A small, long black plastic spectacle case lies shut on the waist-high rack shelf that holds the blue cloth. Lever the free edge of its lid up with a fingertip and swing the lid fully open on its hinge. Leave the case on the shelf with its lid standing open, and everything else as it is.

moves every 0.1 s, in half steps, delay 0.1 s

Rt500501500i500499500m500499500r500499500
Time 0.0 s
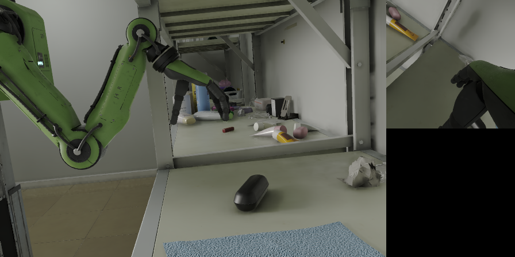C509 R503527451500600501600500502096t515488623i521606624m504606625r487607622e436537446

R505504493499504496500t500509501i500491501m500491500r500491500
R512512483500508487500t500511501i500487501m500488500r500488500
R520520469501514479500t500515501i500486501m500488500r500488500
R524524458501518475500t500513500i500488500m500488500r500488500
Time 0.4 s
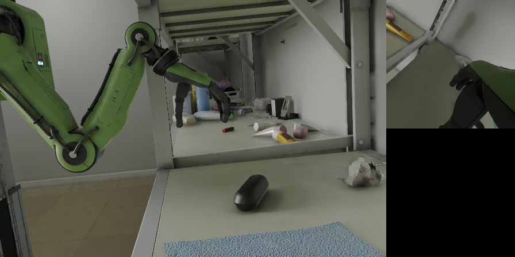C509 R505529449506600501600494498083t515497624i521595625m504597625r488597622e435538445

R527528450501520473500t500511500i500490500m500488500r500488500
R530532447504520472500i500497500m500498500r500493500
R533534439504520472500t501520498i500489499m500494499r500496500
R533536431506520472500t500505500i500497500m500498500
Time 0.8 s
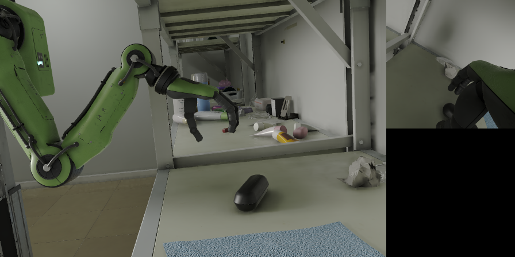C509 R512535438526597500595475483061t515510624i521584626m504587625r488585622e424543436

R534538425508520473500t501516498i500489499m500492499
R534540419509520476500t499491500i500504500m500499500
R530536422508516477500t499491500
R524528432507512481500t499489501
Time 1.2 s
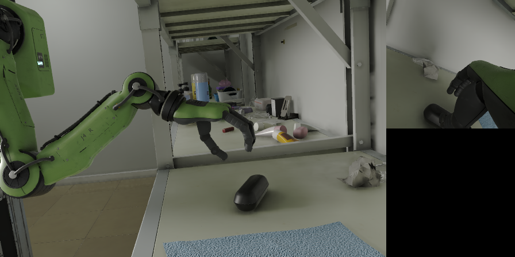C509 R520543422543590500586459468046t515519624i521578625m504581625r488584622e414544422

R514518456504508489500
R505506481
R502500494501502498500
hold
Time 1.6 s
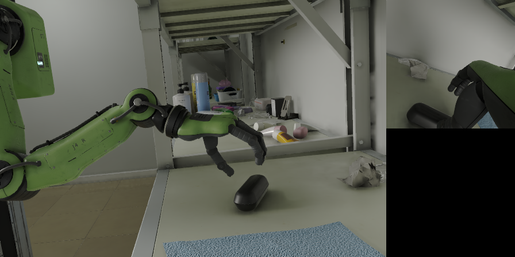C509 R523546415549587501581455463057t514511624i521582625m504583625r488584622e411542414

hold
R506504502499502508500
R512512507499504521500
R516518508500504530500
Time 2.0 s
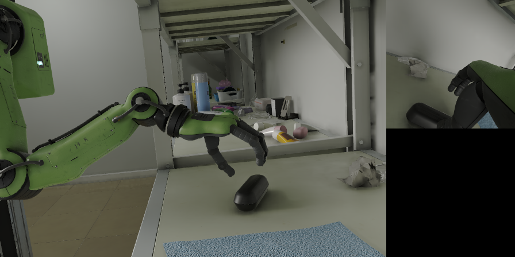C509 R524547415546589501582458462057t515511624i521582625m504583625r488584622e412542415

R517520506499504532500
R514522503501504532500
R509522499501504532500
R507522498501502532500
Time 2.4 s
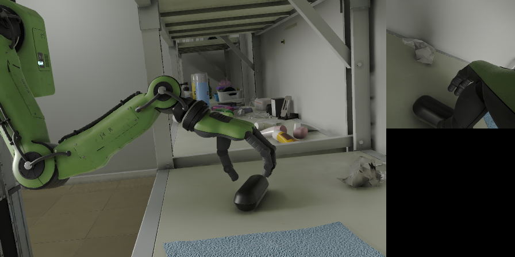C509 R526552416524597500588478459057t515511624i521582625m504583625r488584622e423540420

R509522499501500532500t500502500i500499500r500499500
R508522501501500532500t500505500i500495500m500495500r500495500
R506520500502500530500
R503514499503500522500t500501500i500499500m500500501r500496500
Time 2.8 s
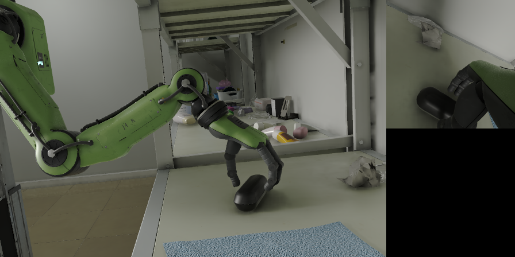C509 R527557416500600500591500458051t515514624i521580625m504580625r488581622e434535424

R500506500t501510499i500495500m500499500
Rt500501500i500499500
R498500499500500500500t501509499i500494500m500496499r500496500
Rt500502500i500497500m500496500
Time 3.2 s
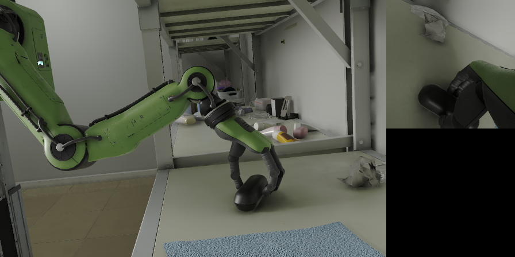C509 R527558416493600501591507458043t515519624i521576625m504579625r488578622e438533425

Rt500503500i500495500m500496500r500495500
Rt500497500i500501500m500496500r500495500
Rm500496500r500495500
Rm500496500r500495500
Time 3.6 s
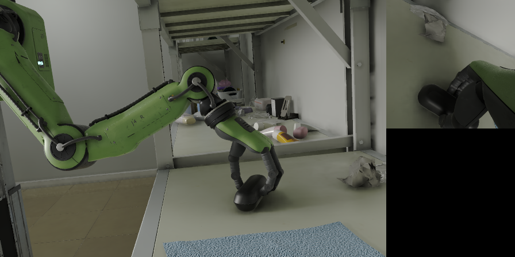C509 R527558415493600501591507458040t515519624i521574625m504574625r488572622e438533425

Rm500496500r500494500
Rm500496500r500494500
Rm500496500r500499500
Rm500498500
